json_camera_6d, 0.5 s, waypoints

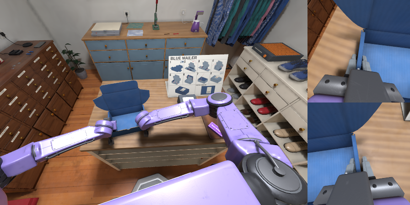R -55 91 760, -5 2 100, 97 -25 6, 24. L -279 137 727, -22 7 97, 97 -10 23, 18. Base. Head -16 52. Camera 1538, 0 -62 -78
{"right": {"position": [-0.055, 0.091, 0.760], "rotation": [-0.253, -0.967, 0.006, 0.966, -0.252, 0.056], "gripper": 0.024}, "left": {"position": [-0.279, 0.137, 0.727], "rotation": [-0.109, -0.993, 0.042, 0.968, -0.097, 0.230], "gripper": 0.018}, "base": [0.000, 0.000, 0.000], "head": [-0.274, 0.907]}

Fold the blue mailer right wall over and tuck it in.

{"right": {"position": [-0.053, 0.100, 0.779], "rotation": [-0.255, -0.967, -0.011, 0.966, -0.255, 0.043], "gripper": 0.024}, "left": {"position": [-0.283, 0.144, 0.740], "rotation": [-0.093, -0.996, 0.008, 0.964, -0.088, 0.250], "gripper": 0.014}, "base": [0.000, 0.000, 0.000], "head": [-0.274, 0.907]}
